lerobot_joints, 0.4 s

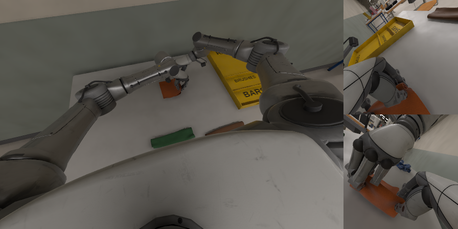R joints 55 52 -64 70 133 -55 -83, 670 -236 857, 3 28 -96, 9 95 28, 0, tips 18 45 133, 26 60 135, 7 58 135, -11 46 60. L joints 63 4 -69 74 71 -58 -20, 559 -226 856, 0 7 -100, 9 99 7, 0, tips 17 -41 133, 26 -58 135, 6 -58 135, -11 -46 61. Torso joints 785. Base. Camera 116 -22 1462, 41 -13 -90, -31 -95 0
{"right_j1.pos": 54.6, "right_j2.pos": 52.0, "right_j3.pos": -64.1, "right_j4.pos": 70.1, "right_j5.pos": 132.6, "right_j6.pos": -55.1, "right_j7.pos": -82.6, "right_grip.pos": 0, "right_thumb_x.pos": 17.7, "right_thumb_y.pos": 44.6, "right_thumb_z.pos": 132.8, "right_index_x.pos": 25.7, "right_index_y.pos": 59.7, "right_index_z.pos": 135.0, "right_middle_x.pos": 6.7, "right_middle_y.pos": 57.7, "right_middle_z.pos": 134.8, "right_ring_x.pos": -10.9, "right_ring_y.pos": 46.5, "right_ring_z.pos": 60.3, "left_j1.pos": 63.2, "left_j2.pos": 4.0, "left_j3.pos": -69.0, "left_j4.pos": 74.1, "left_j5.pos": 70.6, "left_j6.pos": -58.3, "left_j7.pos": -20.4, "left_grip.pos": 0, "left_thumb_x.pos": 17.1, "left_thumb_y.pos": -41.2, "left_thumb_z.pos": 133.4, "left_index_x.pos": 26.2, "left_index_y.pos": -57.6, "left_index_z.pos": 135.3, "left_middle_x.pos": 6.3, "left_middle_y.pos": -57.5, "left_middle_z.pos": 134.8, "left_ring_x.pos": -10.7, "left_ring_y.pos": -46.4, "left_ring_z.pos": 60.7, "t1.pos": 784.8, "forward.pos": 0.0, "left.pos": 0.0, "turn_left.pos": 0.0}

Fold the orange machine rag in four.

{"right_j1.pos": 50.9, "right_j2.pos": 49.8, "right_j3.pos": -58.8, "right_j4.pos": 61.6, "right_j5.pos": 135.6, "right_j6.pos": -61.7, "right_j7.pos": -90.7, "right_grip.pos": 0, "right_thumb_x.pos": 18.8, "right_thumb_y.pos": 57.0, "right_thumb_z.pos": 128.7, "right_index_x.pos": 23.9, "right_index_y.pos": 51.5, "right_index_z.pos": 132.0, "right_middle_x.pos": 5.7, "right_middle_y.pos": 51.6, "right_middle_z.pos": 131.3, "right_ring_x.pos": -10.9, "right_ring_y.pos": 46.3, "right_ring_z.pos": 60.4, "left_j1.pos": 64.6, "left_j2.pos": -1.0, "left_j3.pos": -71.1, "left_j4.pos": 66.7, "left_j5.pos": 71.2, "left_j6.pos": -56.4, "left_j7.pos": -21.7, "left_grip.pos": 0, "left_thumb_x.pos": 18.1, "left_thumb_y.pos": -55.1, "left_thumb_z.pos": 128.1, "left_index_x.pos": 24.1, "left_index_y.pos": -49.3, "left_index_z.pos": 132.1, "left_middle_x.pos": 5.8, "left_middle_y.pos": -49.6, "left_middle_z.pos": 130.8, "left_ring_x.pos": -10.7, "left_ring_y.pos": -45.8, "left_ring_z.pos": 60.7, "t1.pos": 783.9, "forward.pos": 0.0, "left.pos": 0.1, "turn_left.pos": 0.0}
